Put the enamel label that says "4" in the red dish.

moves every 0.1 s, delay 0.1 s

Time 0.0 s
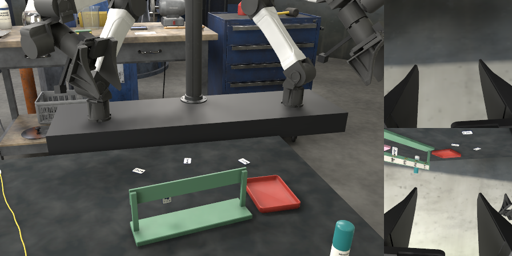C524 R451569449578546457548499588075 L620570472547572449572502569075

hold
R500500497500496503500
R500500491500490509500
R502501483500482517500
R504501473501477526500
R510503463502480532500
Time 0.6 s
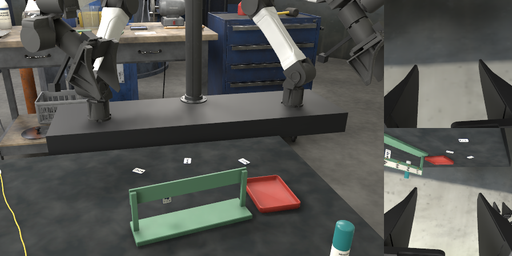C524 R451570446577555469535503594075 L620570473547572449572502569075

R517504453502489536500
R526507445500502534500
R535509439498516529460
R542513436496527520460
R546518436495535510468
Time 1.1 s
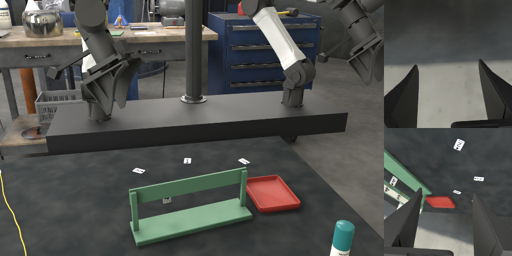C524 R460574425543586474528514595052 L620570472547572449572502569075

R546524438494539499500
R544528442494540491500
R538531449494537485500
R531533456495534483500
R523529461495530483500
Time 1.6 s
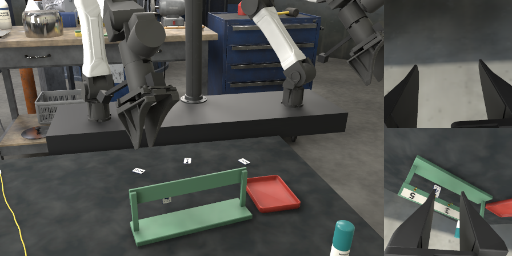C524 R478585401526582449575516564032 L620570473547572449572502569075

R516525467495526484500
R510522475496520487500
R506519484498514491500
R502515491500509495500
hold
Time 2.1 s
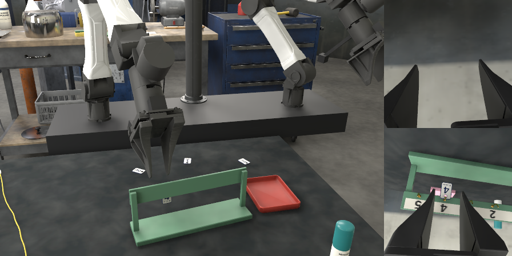C524 R485592389525572436593501537032 L620570473547572449572502569075

hold
hold
R501505491500501499500
R505505483500501497500
R507506478500502497500
R508504476
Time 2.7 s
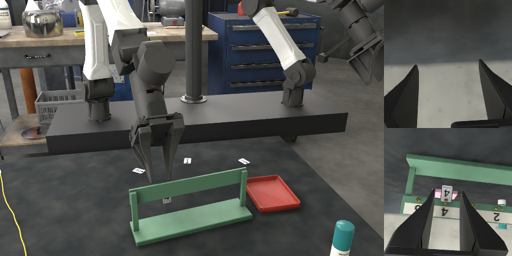C524 R486594386525572436594499535032 L620570473547572449572502569075

R508503478500501498500
R507504481
R506504484501500499500
R504504487
R503503491
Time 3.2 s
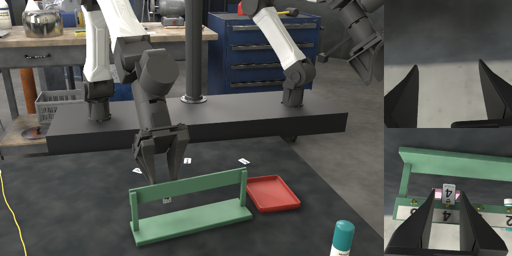C524 R488596380525572435594498534032 L620570473547572449572502569075

hold
hold
R500503498501500500483
hold
hold
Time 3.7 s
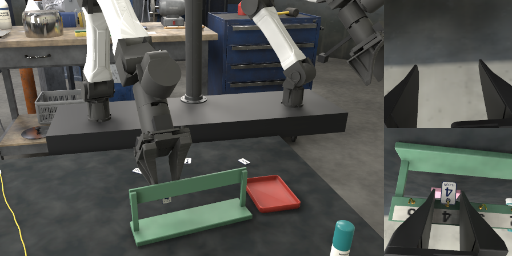C524 R489596378525572435594497534018 L620570473547572449572502569075

R500502499501500500495
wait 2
R499501500506500502500
R499501502512500503500
R499500503516501505500
R498499505517501505500
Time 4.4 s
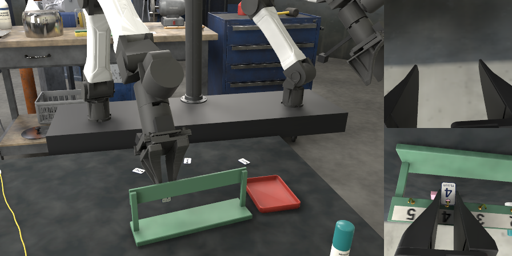C524 R489596378524577441594497534018 L620570473547572449572502569075

R498497506517501505500
R497494507516500505500
R498487508512500504500
R497481510509500502500
R496484513506501501500
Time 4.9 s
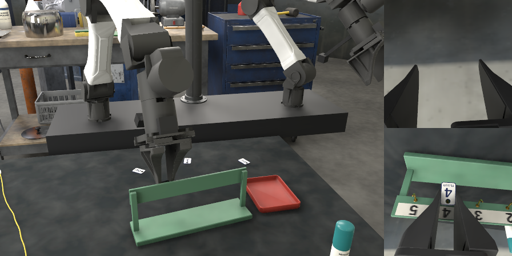C524 R488592382516590459594498533018 L620570473547572449572502569075

R495489515504501501500
R496491511
R498490505500500499500
hold
hold
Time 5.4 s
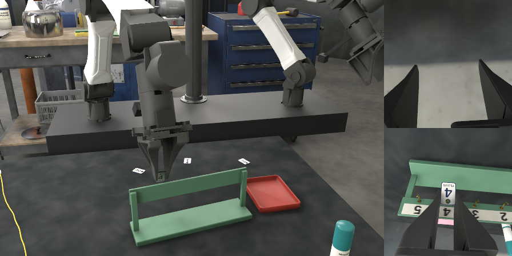C524 R486591385514592464594498533018 L620570472547572449572502569075

R507491507498499499500
R515491513496498499500
R527493523496497499500
R538496530497495499500
R548498532498494499500
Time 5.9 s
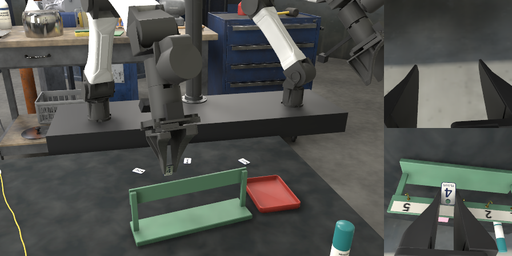C524 R492589390516591462593499536018 L620570472547572449572502569075

R553499530499494499500
R556499527499494499500
R559501523499494499500
R559505518498494500500
R557510513499494501500
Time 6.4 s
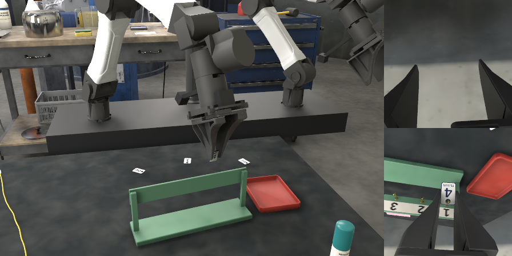C524 R515589403522590462589497545018 L620570473547572449572502569075

R553514506499494501500
R549517499499493501500
R541518494500494500500
R533518490500495500500
R524516491501496500500
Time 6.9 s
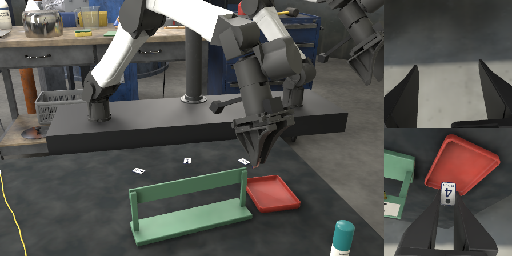C524 R535594403526589463585497553018 L620570473547572449572502569075

R516513493
R510509498501497501500
hold
hold
hold
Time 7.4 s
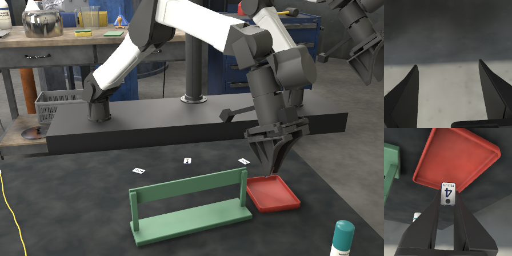C524 R541596401527589463584497555018 L620570473547572449572502569075

R502513502
R501521502
R501527502501499500500
R500530503
R499529503
R499525503
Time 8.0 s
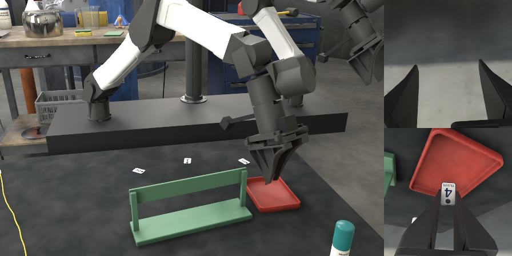C524 R541602400527589463584497555018 L620570473547572449572502569075

R499519504
R499514503
hold
R499510502
R499510502502499501515
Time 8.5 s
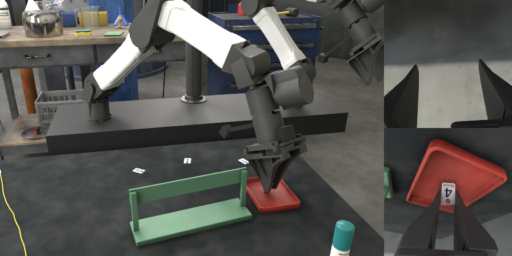C524 R541606400527589463584497555018 L620570473547572449572502569075

hold
hold
hold
R499505502
R499490502500500500500
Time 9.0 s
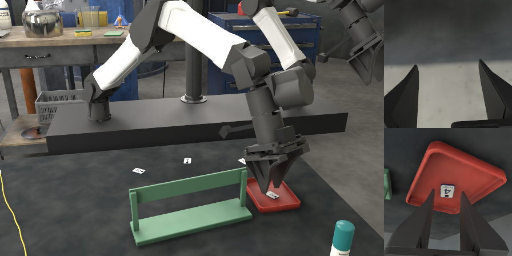C524 R541606400528589464583497555033 L620570473547572449572502569075

R498473503499500500500
R492459508498501500500
R490447513497501499540
R490442517496501497540
R490447520497501497540
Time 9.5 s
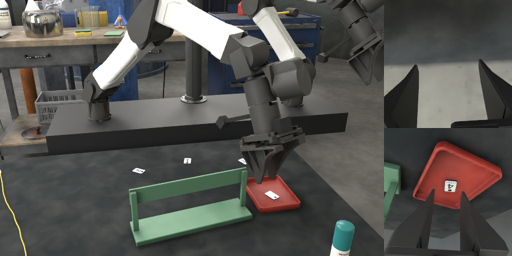C524 R538599403525590464584498555035 L620570472547572449572502569075

R490460519
R491475515499500500500
R493487511
hold
hold
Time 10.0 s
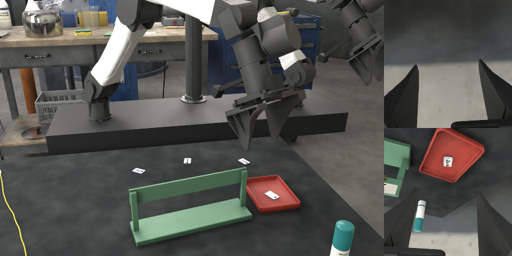C524 R535584409528588461584497555075 L620570473547572449572502569075

hold
hold
hold
hold
hold
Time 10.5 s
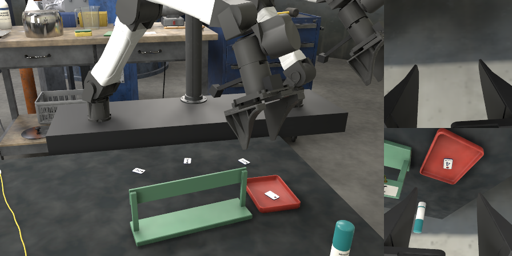C524 R535584409528588462584498555075 L620570473547572449572502569075

hold
hold
hold
hold
hold
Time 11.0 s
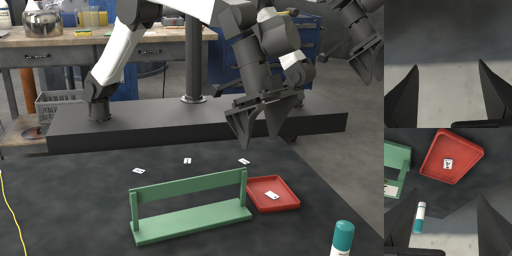C524 R535584409528588462584498555075 L620570473547572449572502569075

done
